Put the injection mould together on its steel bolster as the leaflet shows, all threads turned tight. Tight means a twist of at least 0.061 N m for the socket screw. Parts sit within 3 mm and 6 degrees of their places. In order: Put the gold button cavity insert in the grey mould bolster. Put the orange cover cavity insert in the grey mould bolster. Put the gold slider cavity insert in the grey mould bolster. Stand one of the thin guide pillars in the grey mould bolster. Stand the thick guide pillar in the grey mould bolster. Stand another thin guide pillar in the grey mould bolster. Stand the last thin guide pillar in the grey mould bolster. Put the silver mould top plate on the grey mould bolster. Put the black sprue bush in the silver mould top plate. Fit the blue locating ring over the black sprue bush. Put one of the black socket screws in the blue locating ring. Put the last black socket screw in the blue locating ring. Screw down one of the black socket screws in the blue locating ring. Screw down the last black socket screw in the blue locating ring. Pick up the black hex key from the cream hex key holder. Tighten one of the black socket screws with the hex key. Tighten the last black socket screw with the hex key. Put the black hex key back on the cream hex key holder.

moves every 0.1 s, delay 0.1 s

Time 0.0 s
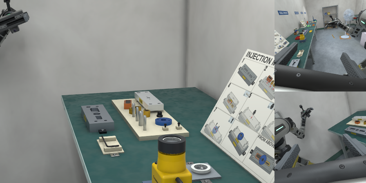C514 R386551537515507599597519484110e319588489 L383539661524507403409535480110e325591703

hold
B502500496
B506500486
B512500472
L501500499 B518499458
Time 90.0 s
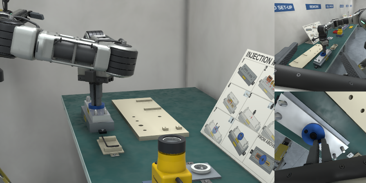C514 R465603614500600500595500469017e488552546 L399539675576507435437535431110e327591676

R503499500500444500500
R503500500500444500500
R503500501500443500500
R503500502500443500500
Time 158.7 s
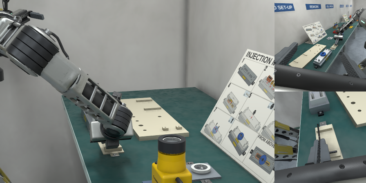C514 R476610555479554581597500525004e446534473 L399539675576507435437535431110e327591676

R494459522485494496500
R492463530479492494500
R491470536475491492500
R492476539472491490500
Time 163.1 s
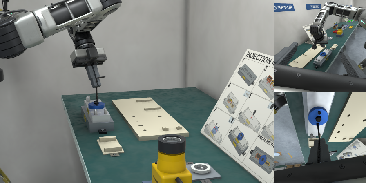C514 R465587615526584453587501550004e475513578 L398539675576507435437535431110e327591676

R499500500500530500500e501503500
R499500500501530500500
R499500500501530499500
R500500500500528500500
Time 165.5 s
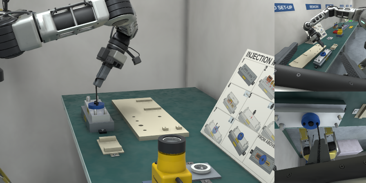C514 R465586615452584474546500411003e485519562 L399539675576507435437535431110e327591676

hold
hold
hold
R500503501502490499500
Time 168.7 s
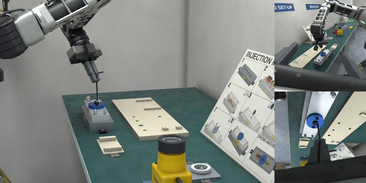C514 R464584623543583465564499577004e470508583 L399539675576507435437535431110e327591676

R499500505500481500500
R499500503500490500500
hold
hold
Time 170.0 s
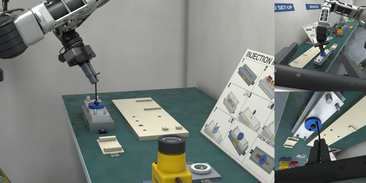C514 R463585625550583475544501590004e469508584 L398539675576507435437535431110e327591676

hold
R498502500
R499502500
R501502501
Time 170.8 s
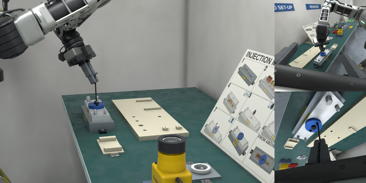C514 R463586625548584476544500590003e470508582 L399539675576507435437535431110e327591676

R500502499
R500503499500502500500
R500503499500512500500
R500503499499524501500
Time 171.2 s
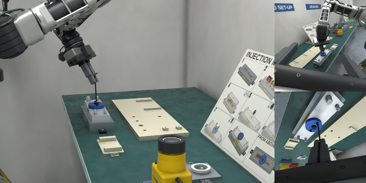C514 R463586625548584475547499588003e470508583 L398539675576507435437535431110e327591676

R500503499499530501500
R500503499500531500500
R499503498500531500500
R499503498500531501500
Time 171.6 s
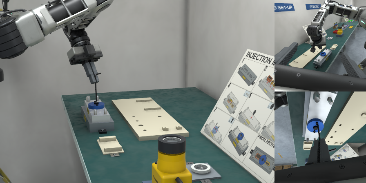C514 R463586625533584457579500561003e469511586 L398539675576507435437535431110e327591676

R498503498500531501500
R498503498500529501500
R498503499500518501500
hold
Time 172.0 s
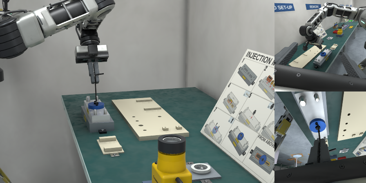C514 R463586625513584448597499523003e470515587 L399539675576507435437535431110e327591676

hold
R498500499
R498496499
R498493499
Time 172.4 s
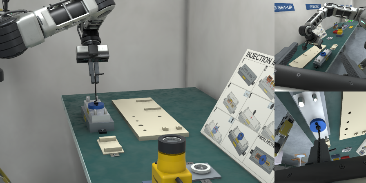C514 R463585625512584448598499521003e470516587 L399540675576507435437535431110e327591676

R500492500500499501500e498493499
R501495500500492500500
R502498499500482500500
R502500499501471500500
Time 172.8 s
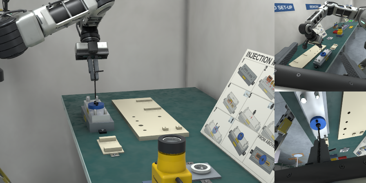C514 R463583625515584449596500529003e470513586 L399539675576507435437535431110e327591676

R502501499502463501500
R502501500501459501500
R501501501501461501500
R500501501501470501500
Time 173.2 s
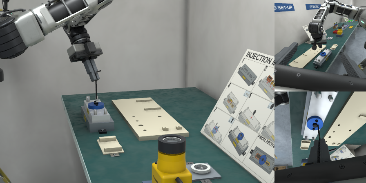C514 R464583624539586466566500575003e470509583 L399539675576507435437535431110e327591676

R500500500500479501500
R500500500500489500500
R500500501500497500500
hold
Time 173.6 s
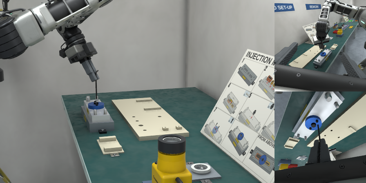C514 R463583625546586478544500590003e472507580 L399539675576507435437535431110e327591676

hold
R499504501501500501500
R497507501501500502500
R498507501
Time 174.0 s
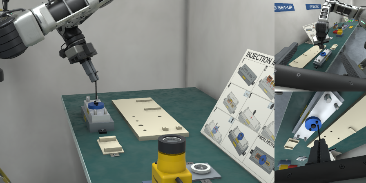C514 R463584625545587478544500590003e472508580 L399539675576507435437535431110e327591676

R499505501
R500503500
hold
hold
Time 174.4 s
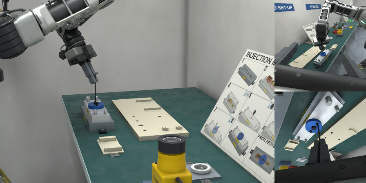C514 R463586625544587478544500590003e472509581 L398539675576507435437535431110e327591676

R500502499
R499502498
R499502497
hold
R499502499
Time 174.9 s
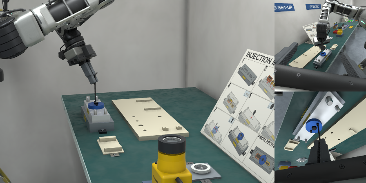C514 R462586625545587479544500590003e472509580 L398539675576507435437535431110e327591676

R499502501
R500502500
hold
R502501499
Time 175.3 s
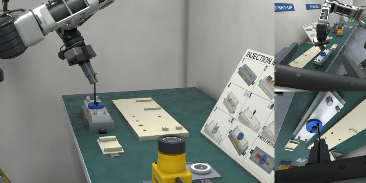C514 R462586625544587478544500590003e472509580 L398539675576507435437535431110e327591676

R502501499
R501502499
R500503500500502499500
R500503500500513500500
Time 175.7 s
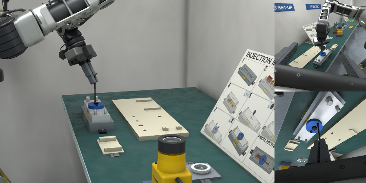C514 R462586625544587478544500590003e472509580 L398539675576507435437535431110e327591676

R500503499500524500500e496504508
R500503499500530500500
R500503499500531500500
R500502499500531500500
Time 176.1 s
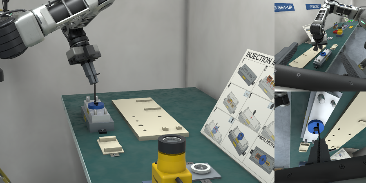C514 R462586625534587464572500569003e471510583 L398540675576507435437535431110e327591676

R499500499500530500500
R499500499500530500500
R499500499500529500500
R499500500500519500500
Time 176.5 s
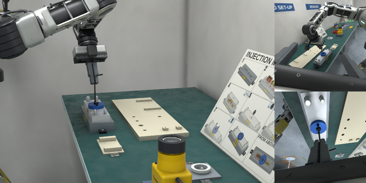C514 R462586625515587453595500532003e471514585 L399539675576507435437535431110e327591676

hold
hold
R499501499501511501500
R499501499501522501500
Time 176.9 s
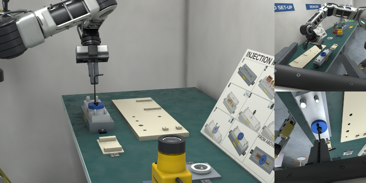C514 R462586625510587451598500520003e472515585 L399539675576507435437535431110e327591676

R499501500500527501500
R499501500500527500500
R498501500501527500500
R499501500501527501500e506499491
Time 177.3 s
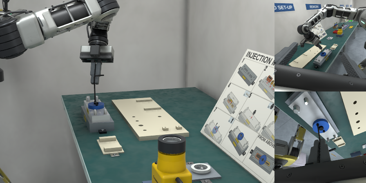C514 R462586625492587451599499483003e473517583 L399539675576507435437535431110e327591676

R499501500501527501500
R498501500501527500500
R498501501501528500500
R499501501501526501500
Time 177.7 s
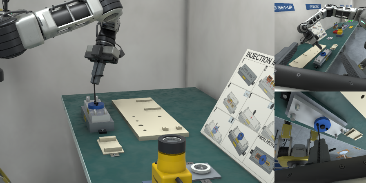C514 R462586625475587457585499448003e476517580 L399539675576507435437535431110e327591676

R499501501502517501500
R499501501502508501500
hold
hold
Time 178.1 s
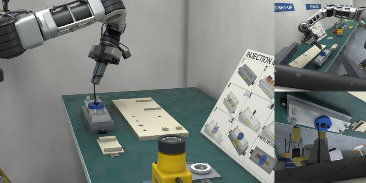C514 R462586624467586462574499433003e478517576 L399539675576507435437535431110e327591676

R498501501502513500500
R498501501502524500500
R499501501502529500500
R500502502502530500500
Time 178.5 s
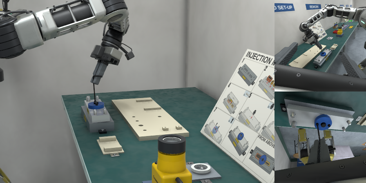C514 R462586624460587470559499419003e479517573 L399539675576507435437535431110e327591676

R500502503502530500500
R500502503502528499500
R500502503502519499500
hold
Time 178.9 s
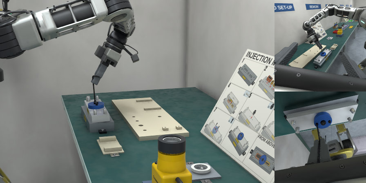C514 R462586624451586486526499403003e483516565 L399539675576507435437535431110e327591676

hold
R501502503502493498500
R501502503503482499500
R500502502503476499500
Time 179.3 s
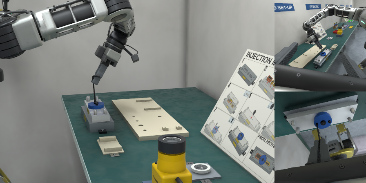C514 R462586624453587483532498405003e483516565 L399539675576507435437535431110e327591676

R499501501502474500500
R499501500501473500500
R500501500500472500500
R500501500500472500500
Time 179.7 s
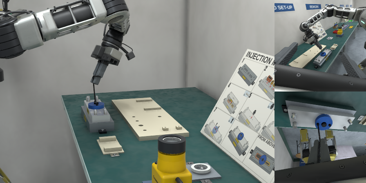C514 R462586625462587468564500423004e480518572 L399539675576507435437535431110e327591676

R500501500501475500500
R500501500501484500500
hold
R500501500501504500500e500496499
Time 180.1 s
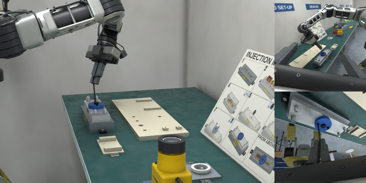C514 R462586625473587459583500445004e477518578 L399539675576507435437535431110e327591676

R500501500501510500500e502496495
R500500500501508500500
hold
R500497501
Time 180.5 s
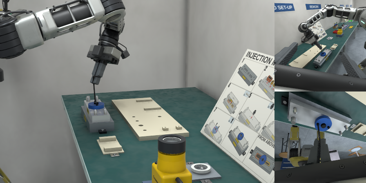C514 R462586625469587462578500437004e478517577 L399539675576507435437535431110e327591676

R500494501
R500491501
R501491499
R507489493504496497500
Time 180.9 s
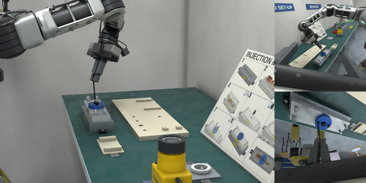C514 R462584625469587462578500437004e478516576 L399539675576507435437535431110e327591676

R515488486510492492500
R525492474519487487500
R532498464526482484500
R530503459529481485500
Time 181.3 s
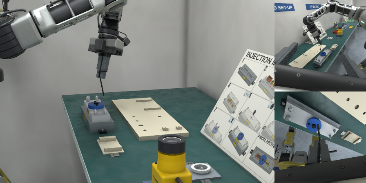C514 R470580617487597478586500449004e481509564 L398540676576507435437535431110e327591676

R523506458530481487500e501500404
R515508459528482490500e492513405
R509508462525484493500
R507509463523486495500
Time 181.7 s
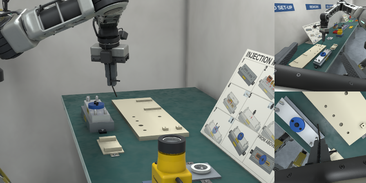C514 R479583599505598520597501475004e482509523 L398539675575507435437535431110e327591676

R504510463522487496500
R501512462522487497500
R500513461521487499500
R498515460520487500500
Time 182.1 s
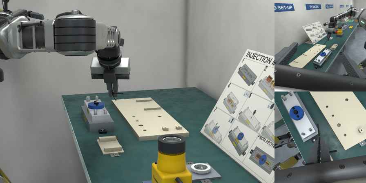C514 R480587583502585553600500495004e467529488 L399539675576507435437535431110e327591676

R496517460520488500500
R494521460520488501500
R493526460519488502500
R492532465517489502500
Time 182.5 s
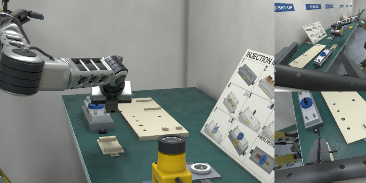C514 R479595566489566575599501513004e440546472 L398539675576507435437535431110e327591676

R493536471514491501500e495502499
R495534481509494500500e511492502
R498527490504497500500e516490503
R499515496e512494503
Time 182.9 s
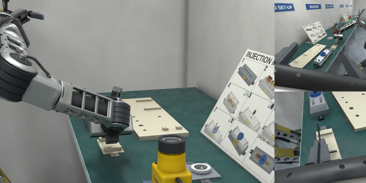C514 R476609555480551584597500523004e436548470 L399539675576507435437535431110e327591676

R500505499
hold
hold
R500503500499500500500
R500506500
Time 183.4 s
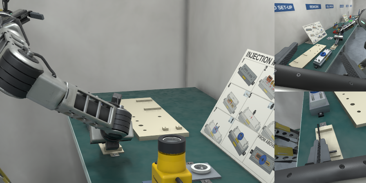C514 R476612555479551584597500524004e439546471 L399539675576507435437535431110e327591676

R500506499499500500500e507495502
R501504500e507495502
Re504496501
hold
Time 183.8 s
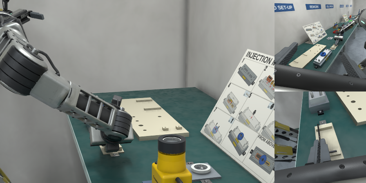C514 R476614555479552583597500524004e441544472 L398539675576507435437535431110e327591676

hold
hold
R500500500
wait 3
R500500500500500500512
hold
